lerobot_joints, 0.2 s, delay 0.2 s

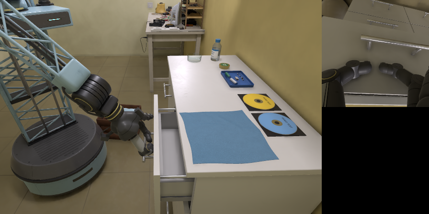R joints 28 77 40 89 -34 8 -131, 855 113 722, 35 46 -82, -80 60 0, 13, tips 0 -20 158, 30 123 159, 0 17 160, -30 127 155. Torso joints 560. Camera 1220 -219 1216, -57 60 -56, 73 69 0
{"j1.pos": 28.5, "j2.pos": 76.7, "j3.pos": 39.5, "j4.pos": 89.4, "j5.pos": -34.4, "j6.pos": 8.1, "j7.pos": -131.1, "grip.pos": 9, "thumb_x.pos": 0.0, "thumb_y.pos": -19.6, "thumb_z.pos": 158.4, "index_x.pos": 30.3, "index_y.pos": 122.9, "index_z.pos": 158.7, "middle_x.pos": 0.0, "middle_y.pos": 17.2, "middle_z.pos": 160.0, "ring_x.pos": -30.3, "ring_y.pos": 126.8, "ring_z.pos": 154.9, "t1.pos": 560.0}

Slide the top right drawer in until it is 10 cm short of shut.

{"j1.pos": 33.0, "j2.pos": 74.0, "j3.pos": 39.6, "j4.pos": 95.6, "j5.pos": -35.5, "j6.pos": 6.6, "j7.pos": -131.8, "grip.pos": 26, "thumb_x.pos": 0.0, "thumb_y.pos": -33.0, "thumb_z.pos": 158.2, "index_x.pos": 30.3, "index_y.pos": 125.4, "index_z.pos": 156.2, "middle_x.pos": 0.0, "middle_y.pos": 31.0, "middle_z.pos": 160.1, "ring_x.pos": -30.3, "ring_y.pos": 124.3, "ring_z.pos": 156.5, "t1.pos": 560.1}
